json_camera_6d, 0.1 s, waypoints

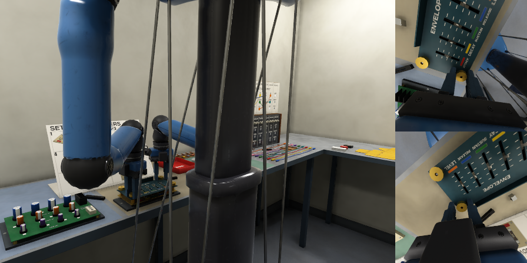R -155 190 1048, -2 99 15, -93 3 -35, 30. L -227 218 870, -2 99 15, 81 11 -57, 26. Base. Camera 408, 2 -99 -15
{"right": {"position": [-0.155, 0.190, 1.048], "rotation": [0.355, 0.153, -0.922, -0.935, 0.032, -0.354], "gripper": 0.030}, "left": {"position": [-0.227, 0.218, 0.870], "rotation": [0.582, -0.111, 0.805, 0.813, 0.106, -0.573], "gripper": 0.026}, "base": [0.000, 0.000, 0.000]}

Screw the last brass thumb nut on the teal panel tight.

{"right": {"position": [-0.155, 0.191, 1.048], "rotation": [0.386, 0.152, -0.910, -0.922, 0.037, -0.385], "gripper": 0.000}, "left": {"position": [-0.226, 0.218, 0.869], "rotation": [0.553, -0.115, 0.825, 0.833, 0.102, -0.544], "gripper": 0.000}, "base": [0.000, 0.000, 0.000]}
